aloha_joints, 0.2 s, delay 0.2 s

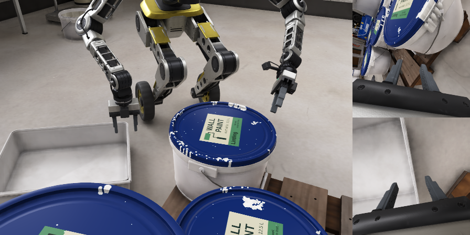R joints -9 42 -21 91 38 -69 26, 287 -352 217, 0 0 -100, 15 99 0, 63. L joints 35 45 -69 82 -82 10 -121, 521 148 352, 60 -61 -52, -56 15 -82, 42. Torso joints 17. Camera 1277 -509 902, -79 29 -54, 34 94 1
[0.604, 0.785, -1.201, 1.434, -1.426, 0.173, -2.104, 0.38, -0.154, 0.739, -0.364, 1.590, 0.655, -1.202, 0.451, 0.58, 0.017]

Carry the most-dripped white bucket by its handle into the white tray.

[0.287, 0.503, -0.758, 1.277, -1.229, 0.189, -2.544, 0.20, -0.095, 0.674, -0.387, 1.428, 0.645, -1.125, 0.403, 0.45, 0.017]
